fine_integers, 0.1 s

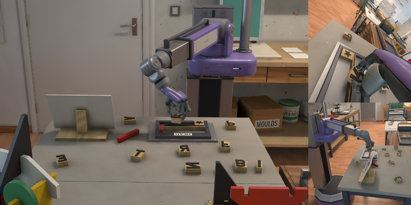R 607 -178 75, 1 1 -100, 27 96 2, 32, tips 14 23 121, 24 70 123, 6 70 123, -8 29 64, -17 31 56. Base. Camera 2101 -178 673, -94 -6 -34, -7 100 0
60749,-17759,7462,4269,31009,256,3249,1441,2259,12146,2362,6988,12290,630,7029,12252,-752,2896,6401,-1668,3118,5638,0,0,0

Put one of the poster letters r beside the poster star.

58145,-15099,6838,222,31461,422,1755,1614,4364,11541,2232,5846,12068,588,5959,11917,-778,2923,6251,-1659,3097,5781,13,-17,0
